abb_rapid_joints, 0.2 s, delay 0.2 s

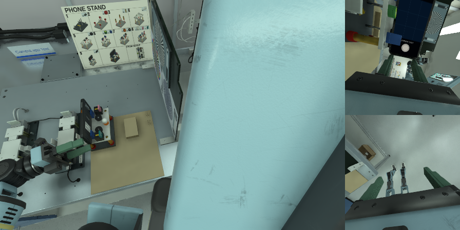R joints 116 40 -63 115 -72 115 -100, 393 -179 313, 0 0 -100, 0 -100 0, 110. L joints 144 131 -136 104 157 -73 -13, 283 447 135, 54 -84 -1, 0 -1 100, 48. Torso joints 455. Base. Camera 144 154 655, 50 3 -87, 12 -99 4
T_ROB_R: MoveAbsJ [115.7,39.6,-63.0,114.6,-72.2,115.4,-99.8], vmax, fine, tool0;
T_ROB_R: g_MoveTo 110.0;
T_ROB_L: MoveAbsJ [144.1,131.0,-135.8,104.3,157.4,-72.6,-12.6], vmax, fine, tool0;
T_ROB_L: g_MoveTo 48.3;
Set_torso [455.4];
Set_base [0.0,0.0,0.0];

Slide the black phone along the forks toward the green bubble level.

T_ROB_L: MoveAbsJ [144.3,130.8,-135.9,104.0,157.4,-72.6,-12.6], vmax, fine, tool0;
